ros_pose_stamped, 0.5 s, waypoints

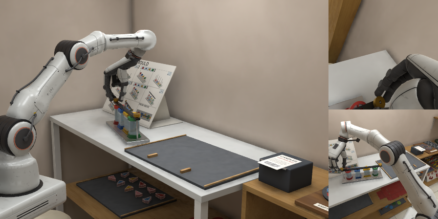R 705 63 927, 0 0 -100, -8 100 0, 20, tips 21 45 178, 34 87 178, 9 86 179, -14 57 94, -31 55 85. Base. Camera -880 -1125 1350, 84 49 -24, 51 -86 0
pose: {position: {x: 0.7051, y: 0.0625, z: 0.9268}, orientation: {x: 0.041, y: -0.999, z: 0.000, w: 0.002}}
gripper: {position: 0.0203}
thumb: {thumb_x: 0.0211, thumb_y: 0.0448, thumb_z: 0.1776}
index: {index_x: 0.0337, index_y: 0.0866, index_z: 0.1785}
middle: {middle_x: 0.0087, middle_y: 0.0862, middle_z: 0.1785}
ring: {ring_x: -0.0145, ring_y: 0.0569, ring_z: 0.0939}
little: {little_x: -0.0306, little_y: 0.0553, little_z: 0.0846}
base: {forward: 0.0000, left: 0.0000, turn_left: 0.000}

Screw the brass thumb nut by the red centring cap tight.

pose: {position: {x: 0.7049, y: 0.0627, z: 0.9263}, orientation: {x: -0.026, y: -1.000, z: -0.001, w: 0.000}}
gripper: {position: 0.0030}
thumb: {thumb_x: 0.0231, thumb_y: 0.0683, thumb_z: 0.1701}
index: {index_x: 0.0324, index_y: 0.0768, index_z: 0.1750}
middle: {middle_x: 0.0078, middle_y: 0.0755, middle_z: 0.1740}
ring: {ring_x: -0.0144, ring_y: 0.0569, ring_z: 0.0886}
little: {little_x: -0.0291, little_y: 0.0565, little_z: 0.0792}
base: {forward: 0.0000, left: -0.0001, turn_left: 0.000}
